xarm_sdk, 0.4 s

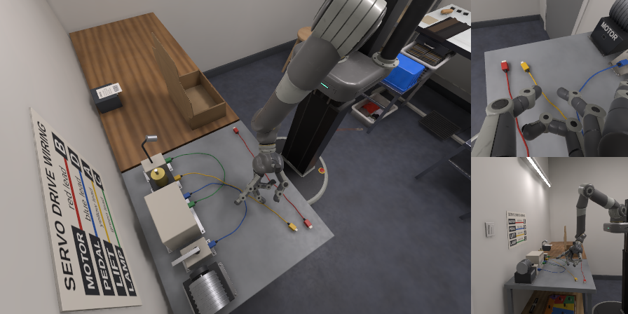R 497 228 887, 36 61 -71, 88 -47 4, 28, tips 0 -27 176, 30 125 157, 0 25 178, -30 -25 119. Camera 800 399 1669, -33 -42 -84, -80 61 1
arm.set_servo_cartesian([496.8, 227.6, 887.2, 176.8, -45.0, 64.3])
arm.set_gripper_position(158)
arm.move_thumb(0.0, -27.0, 176.3)
arm.move_index(30.3, 125.2, 156.6)
arm.move_middle(0.0, 24.6, 177.9)
arm.move_ring(-30.3, -25.2, 119.3)

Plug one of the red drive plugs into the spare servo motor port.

arm.set_servo_cartesian([457.1, 301.7, 884.9, 179.3, -45.1, 79.0])
arm.move_thumb(0.0, -27.0, 176.2)
arm.move_index(30.3, 127.6, 153.8)
arm.move_middle(0.0, 24.7, 177.8)
arm.move_ring(-30.3, -25.2, 119.1)
